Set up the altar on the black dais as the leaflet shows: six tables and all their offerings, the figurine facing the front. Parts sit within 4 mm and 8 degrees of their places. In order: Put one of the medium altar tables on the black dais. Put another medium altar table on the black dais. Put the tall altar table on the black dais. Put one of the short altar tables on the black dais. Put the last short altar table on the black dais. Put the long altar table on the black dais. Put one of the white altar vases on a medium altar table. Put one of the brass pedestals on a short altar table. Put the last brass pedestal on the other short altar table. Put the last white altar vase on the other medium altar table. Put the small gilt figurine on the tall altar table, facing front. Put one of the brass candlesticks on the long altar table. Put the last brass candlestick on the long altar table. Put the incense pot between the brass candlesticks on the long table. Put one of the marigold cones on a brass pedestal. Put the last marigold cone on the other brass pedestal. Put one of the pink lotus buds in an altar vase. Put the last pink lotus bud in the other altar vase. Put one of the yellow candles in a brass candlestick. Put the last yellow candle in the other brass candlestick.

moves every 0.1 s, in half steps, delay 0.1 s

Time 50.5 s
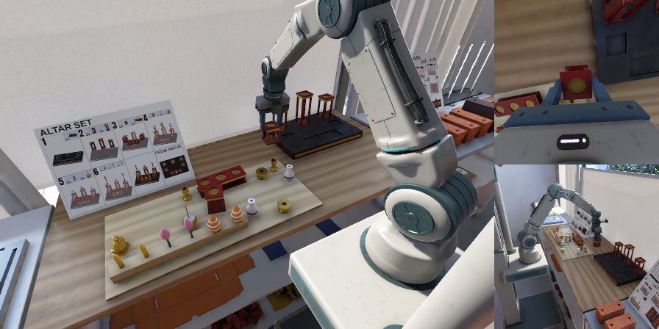C537 R520613457495599514595500532055e545510376

R601498565500496500500
R598498565
R598498565501496499500
R601498565
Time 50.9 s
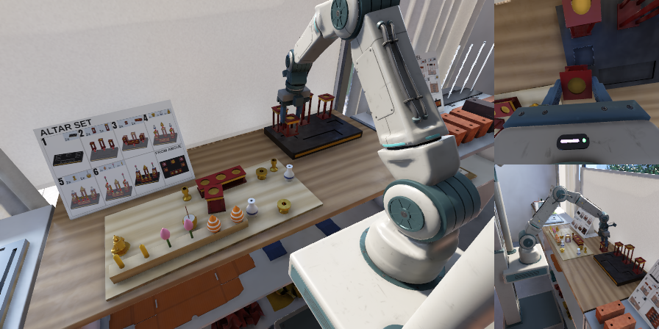C537 R540613470495599513594501534055e554512384

R601500565500496500500
R600500564500496500500
R598500565e540538548
R598498565501498499500e540544548
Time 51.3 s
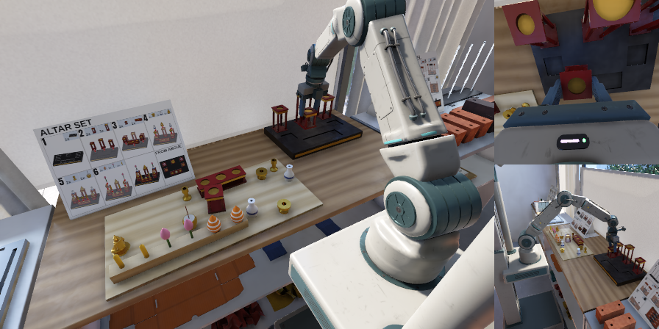C537 R560613483494599513593500537055e563518393

R598500565500496500500e547550549
R600502564500496500500
R600506564
R594512561501498499500
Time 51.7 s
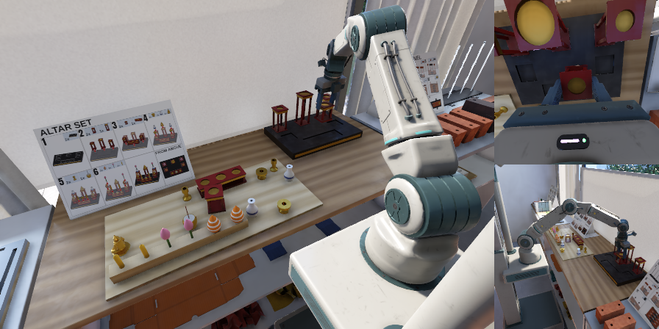C537 R580613496494599512592501540055e572528403

R584518554501496499500
R561528537
R534536522
R511536508
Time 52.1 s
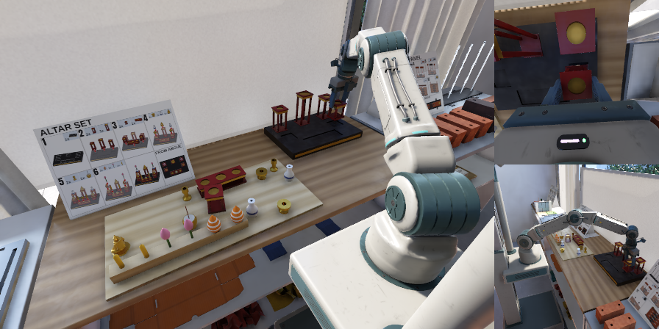C537 R595618505494599512591500541055e582542412

R503528503
hold
R500504500
hold
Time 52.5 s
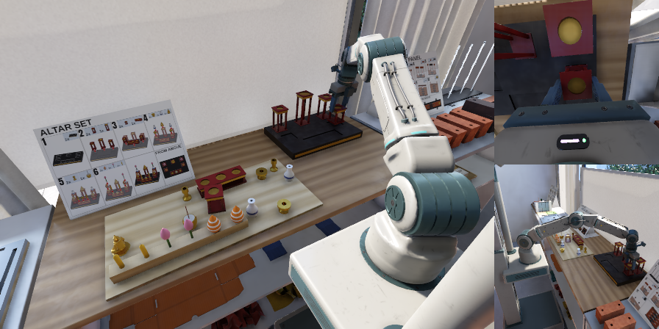C537 R596623506494599513591500541055e583545414

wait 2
R499506499
R497512497
R497516500
R499512501
